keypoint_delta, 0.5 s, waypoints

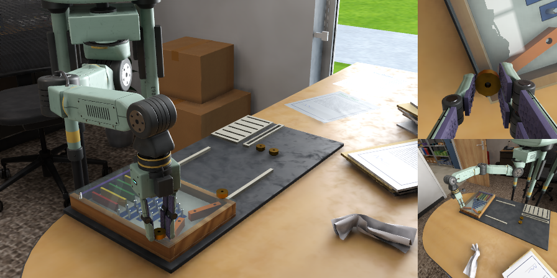R -109 591 856, 0 100 -1, 87 0 50, 25. Base. Camera 668, -1 42 91, 100 1 0

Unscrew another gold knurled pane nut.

R500500500488500498513500504 B500500500
